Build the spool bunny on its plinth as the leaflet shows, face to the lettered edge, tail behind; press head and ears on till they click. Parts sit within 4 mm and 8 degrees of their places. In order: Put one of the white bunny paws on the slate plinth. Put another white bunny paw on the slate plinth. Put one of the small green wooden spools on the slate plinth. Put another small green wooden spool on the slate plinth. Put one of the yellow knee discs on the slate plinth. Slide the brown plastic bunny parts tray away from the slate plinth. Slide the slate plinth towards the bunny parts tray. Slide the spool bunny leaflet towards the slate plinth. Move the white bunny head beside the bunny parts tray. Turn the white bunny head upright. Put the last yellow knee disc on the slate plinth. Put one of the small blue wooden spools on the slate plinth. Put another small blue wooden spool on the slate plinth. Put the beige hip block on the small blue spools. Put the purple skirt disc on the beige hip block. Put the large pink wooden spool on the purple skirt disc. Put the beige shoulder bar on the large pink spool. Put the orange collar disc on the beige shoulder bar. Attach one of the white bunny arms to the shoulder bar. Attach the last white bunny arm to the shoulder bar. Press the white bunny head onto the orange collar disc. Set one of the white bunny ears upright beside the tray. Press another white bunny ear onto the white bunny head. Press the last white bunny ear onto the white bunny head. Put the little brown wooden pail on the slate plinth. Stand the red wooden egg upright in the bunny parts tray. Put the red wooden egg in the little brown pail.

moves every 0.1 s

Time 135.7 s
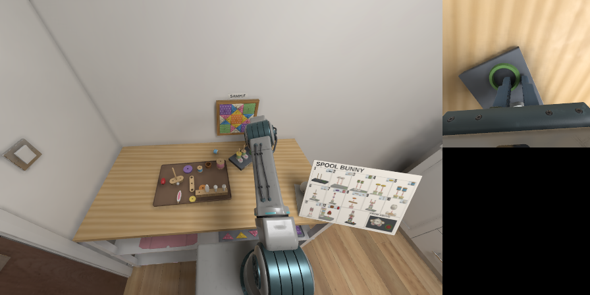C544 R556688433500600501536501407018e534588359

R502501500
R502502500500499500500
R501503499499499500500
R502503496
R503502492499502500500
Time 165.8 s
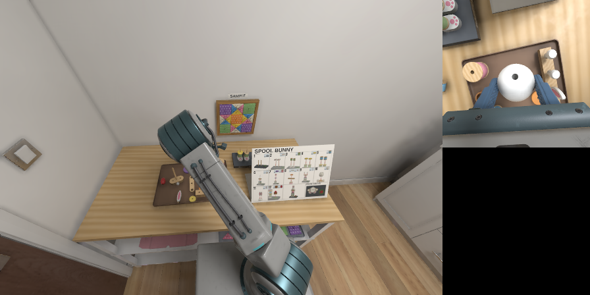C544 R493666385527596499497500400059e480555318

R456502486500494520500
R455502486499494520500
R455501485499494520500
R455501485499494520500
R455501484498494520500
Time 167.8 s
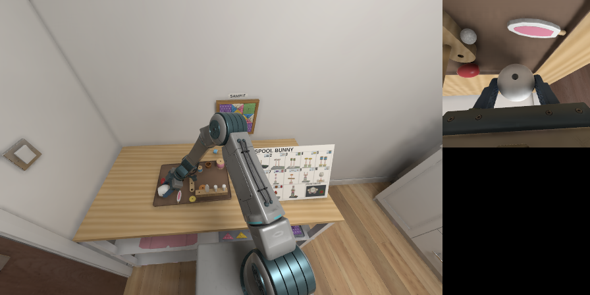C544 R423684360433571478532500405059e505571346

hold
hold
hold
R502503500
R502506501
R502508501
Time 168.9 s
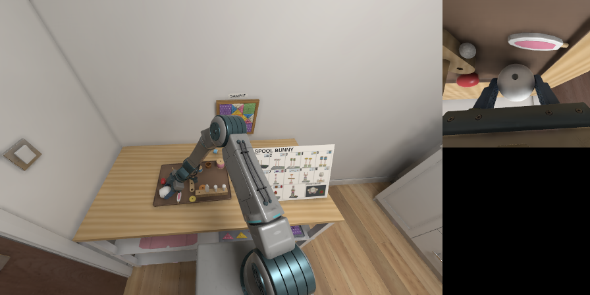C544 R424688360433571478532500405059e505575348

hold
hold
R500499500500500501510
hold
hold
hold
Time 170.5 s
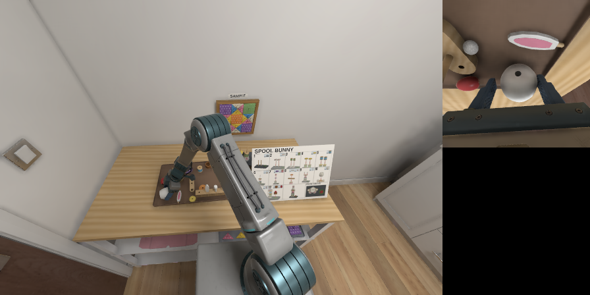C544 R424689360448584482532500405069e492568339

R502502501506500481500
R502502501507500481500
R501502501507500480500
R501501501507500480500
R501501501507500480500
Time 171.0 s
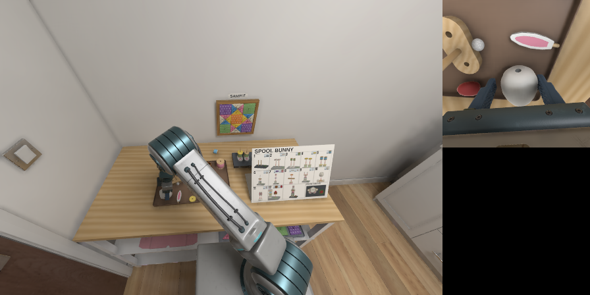C544 R425690361481598493532500405069e471567319

R502502501507500481500
R503502501507500481500
R503501501506499481500
R502500501506499480500
R502500501507500480500
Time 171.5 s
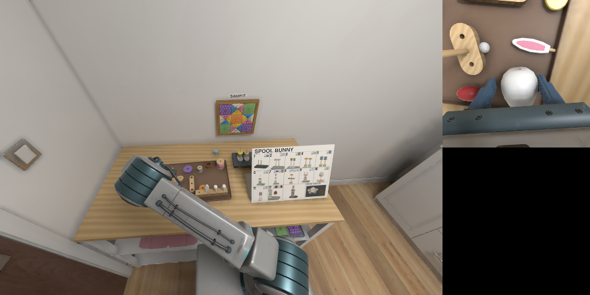C544 R426690361510599502532499405069e455576303

R502500501507500481500
R502500501507500481500
R502500501506500481500
R502500501506500481500
R502499501507500481500
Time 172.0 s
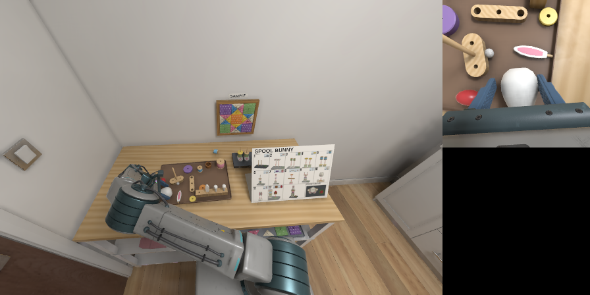C544 R426690361542590513532499405069e447592294

R502499501507500481500
R501499500506500483500
R502500500505500485500
R502499500504500489500
R501500500503499492500
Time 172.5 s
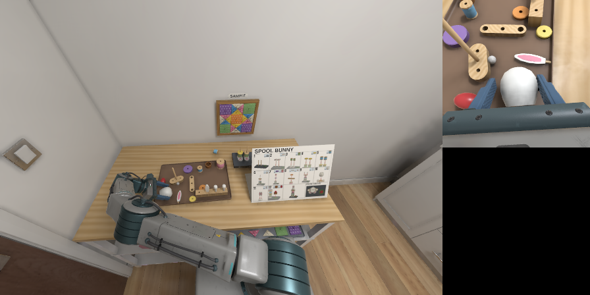C544 R427689361565573522531500405069e444608292

R500499500501500496500
R501500500500500498500
hold
hold
hold
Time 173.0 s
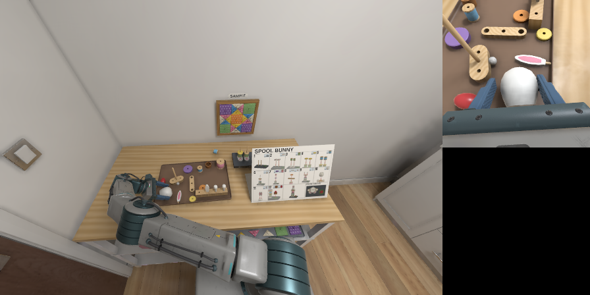C544 R427689361567571522532500405069e444610293

R500500500500500500460
R500500500500500500460
R500500500500500500460
R500500500500500500490
R500500500500500500490
R500500500500500500490
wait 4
R500492500
R500483500500500501500
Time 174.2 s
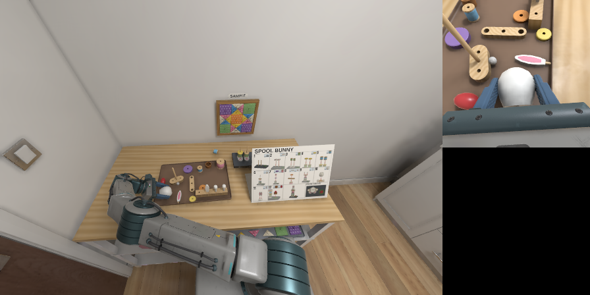C544 R427689361567571522532499405058e444610292

R500477501498500506500
R500478500496500511500
R500483500495500516500
R499488499495500518500
R499491500494500519500
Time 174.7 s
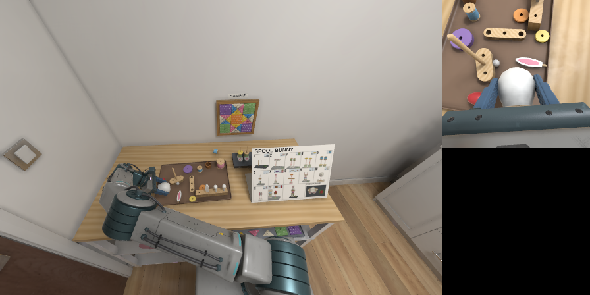C544 R427680361552584518532500405058e446591291

R499492500493500519500
R499493501493500519500
R498493500494500519500
R499494499494501519500
R498493499494501519500
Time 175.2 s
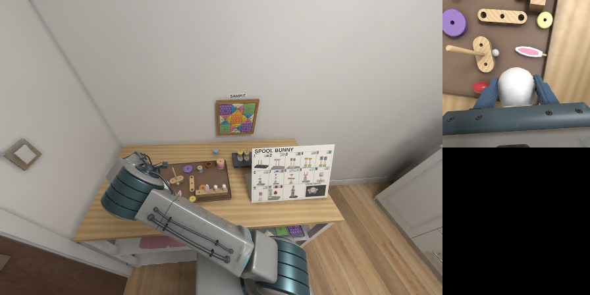C544 R426677361525596509532500405058e454573295

R499493500493500519500
R498493500493500519500
R499494500493500519500
R498494499494500519500
R499495499494500519500
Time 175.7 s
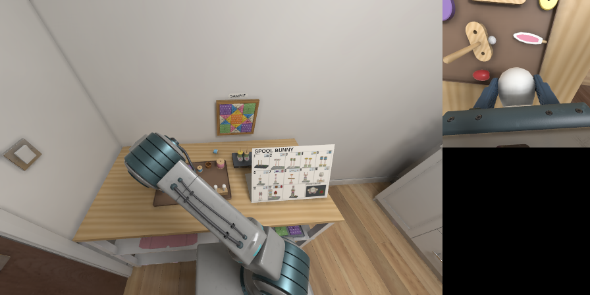C544 R425674361490599497532500405058e468560306

R498495499493500519500e529486526
R499496500493500519500
R498496500493500519500
R499498499493500519500
R499500499493500519500
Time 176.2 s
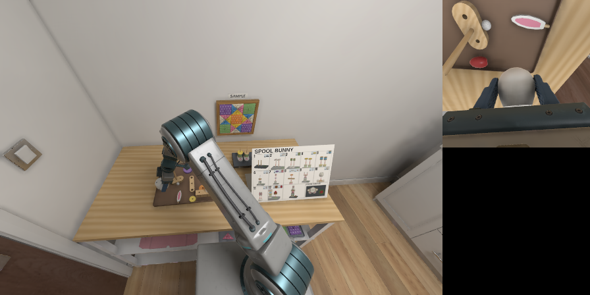C544 R424672361462591487532500405058e483555321

R499504499493501519500
R499508500494501519500
R500518500495500517500
R500528500496500513500
R500530499497500508500
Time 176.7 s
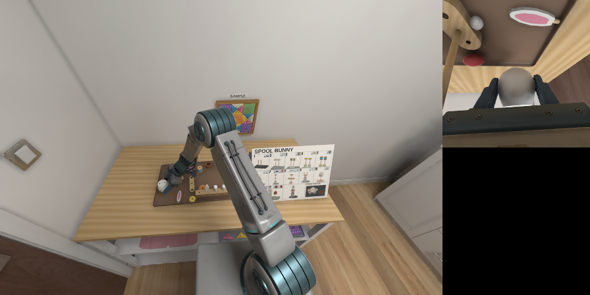C544 R424679361435573479532501405058e496564338

R500523499
R500514499
R500508500
R500504500
hold
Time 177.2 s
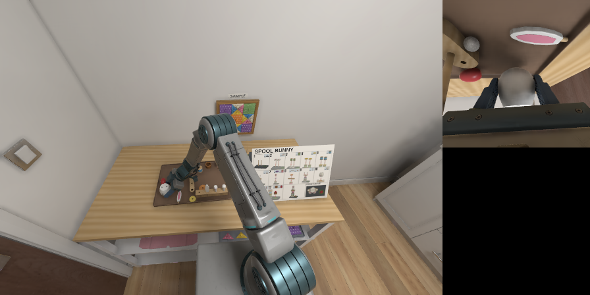C544 R424686361433571478532501405058e497571343

hold
R500504499
R500508500
R501510500
R501509500
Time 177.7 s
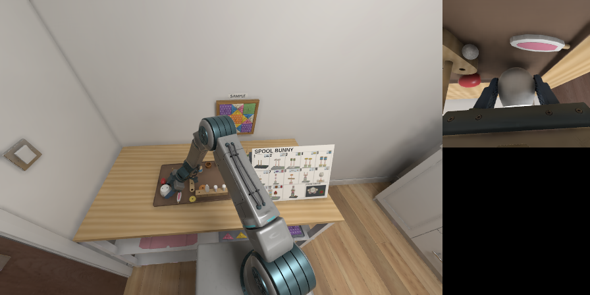C544 R424689361433571478532500405058e497573344

R501507500
R500505500
R500503500
hold
hold
hold
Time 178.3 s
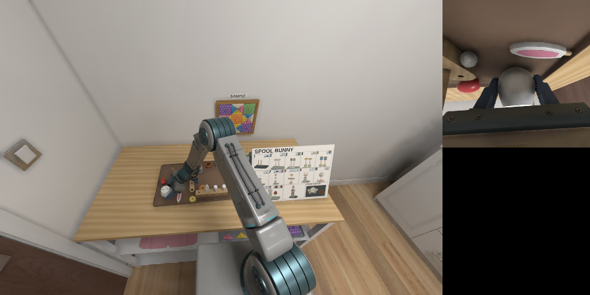C544 R424691361433571478532501405058e497575345

R500500500500500500511
hold
hold
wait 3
R501491500
R501482500
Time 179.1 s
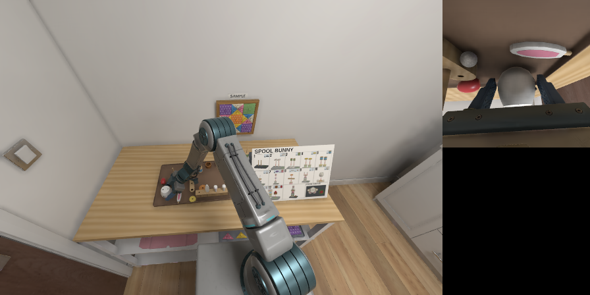C544 R424690361433571478532500405069e497574344

R500471501
R500466500500499499500
R505466498501494497500
R510471496502490494500
R515483496503486492500
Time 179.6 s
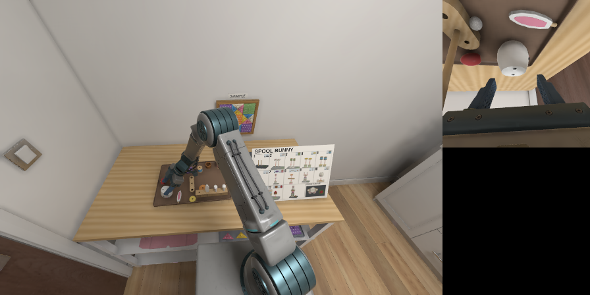C544 R426675360437574475538501407069e497562337

R516492496504485491500
R518500495505484491500
R518503495505484491500
R518504495505484491500
R517504496506484492500
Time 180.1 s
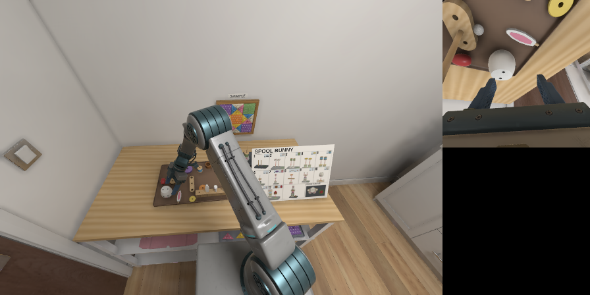C544 R434674358455583468559500419069e492559331

R517504496507484492500
R518504497507484492500
R517504497508484493500
R517504497508484494479
R517504496508484494500
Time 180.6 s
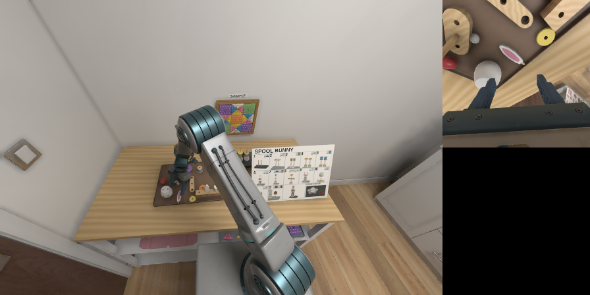C544 R442676356475592469579500438069e488556326

R517504498508484494500
R517503498509484495500
R516503498510484495500
R516503498510484496500
R516503498509484496500
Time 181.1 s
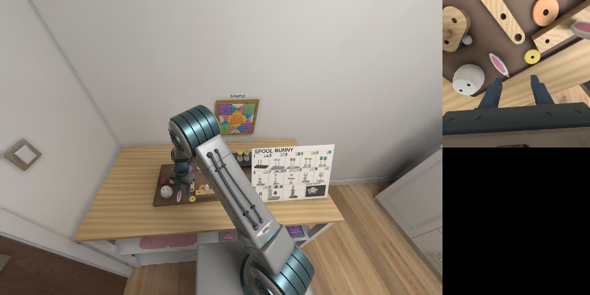C544 R451678355491597480593500462048e485553320

R516503499509485497500
R516504498510485497500
R514506498510485498500
R512508499509487498500
R509511499506491499500
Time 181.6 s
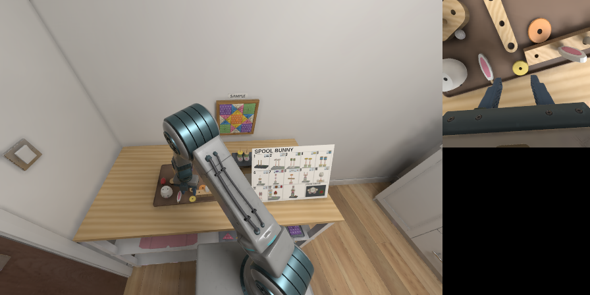C544 R459681355499600496599500490048e484550316

R506512499503494499500
R503510500502497500500
R501506500
hold
R501501500
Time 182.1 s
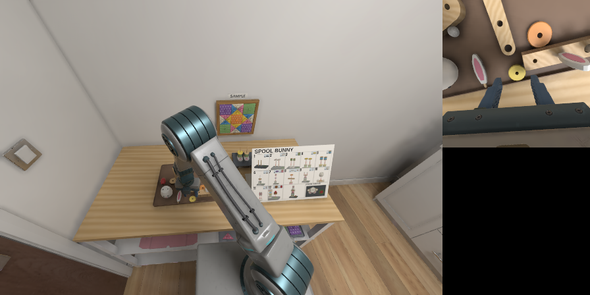C544 R460685354500600500600500495048e483551316

hold
hold
hold
R500506499
R500513498
R500519498
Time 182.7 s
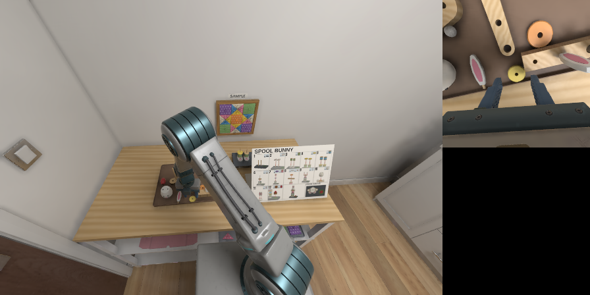C544 R460688354500600500600500495048e482553317

R500520499
R500517499
R500513500
R500507500
hold
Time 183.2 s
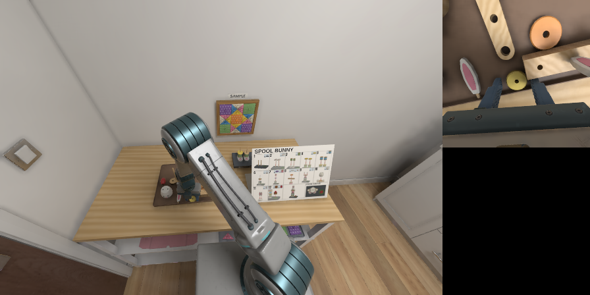C544 R460695354500600500600500495048e480558321

hold
R500499500500499500460
R500500500500499500460
R500500500500500500463
hold
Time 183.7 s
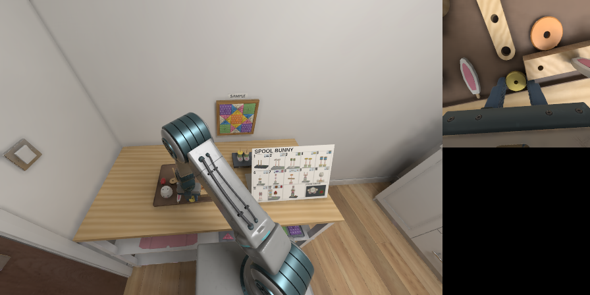C544 R460695354500600500600500496035e480558321

hold
hold
R500494500
R500486500
R500474500
R501463501
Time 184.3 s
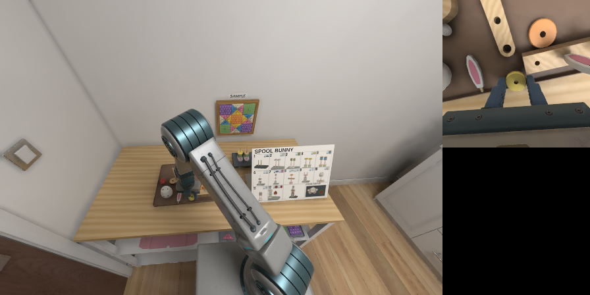C544 R460688354500600500600500496035e481555318

R505452505500498500500
R511447510500496500500
R520450519500492500500e527473487
R528458527499489500500
R535469534499486500500
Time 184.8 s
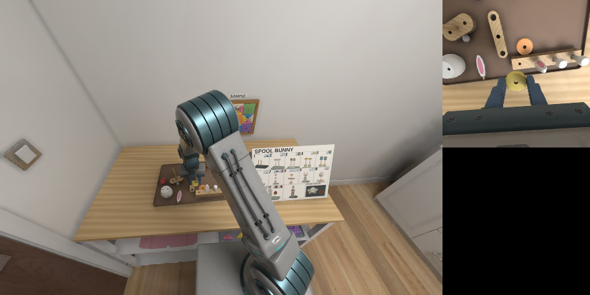C544 R469665362500600500600500508035e494541312

R540479539499485500500
R542486541500484500500
R543490541500483500500
R544490541500483500500
R544491541500483500500
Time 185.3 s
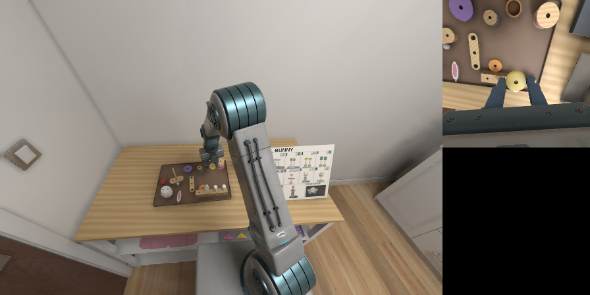C544 R490658383500600500593500536035e508540321

R543491541501483500500
R543491541501483500500
R543490541500483500500
R544491542500483500500
R543491542500483500500
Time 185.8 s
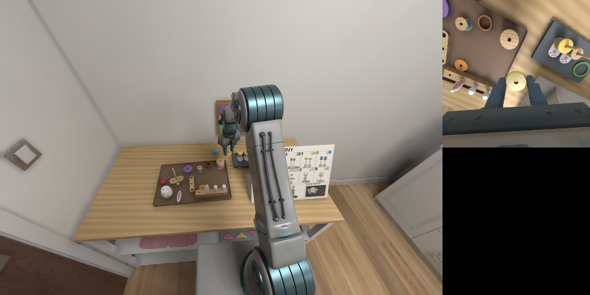C544 R512653403500600500578500562035e521545331

R544491541500483500500
R543491541500483500500
R543493541500484500500
R539501537501485500500
R533511531501487500500
